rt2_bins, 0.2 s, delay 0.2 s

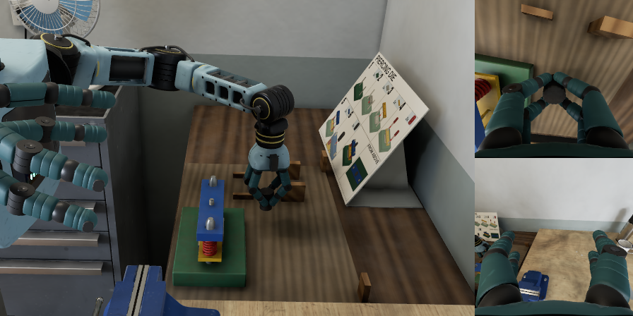R 305 -345 500, 94 16 -29, 16 -99 -4, 112, tips 19 -66 131, 19 66 131, -19 66 131, -19 -66 131. L 506 227 86, 1 0 -100, 98 19 0, 1, tips 20 7 130, 19 -11 130, -19 -8 130, -19 9 129. Base. Camera 418 -717 704, 2 87 -48, 100 0 3

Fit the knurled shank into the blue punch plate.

0 128 128 128 128 128 128 0 128 128 128 128 128 128 128 128 128 128 128 128 111 113 155 127 128 178 255 128 128 128 128 128 128 128 128 128 128 128 128 128 128 128
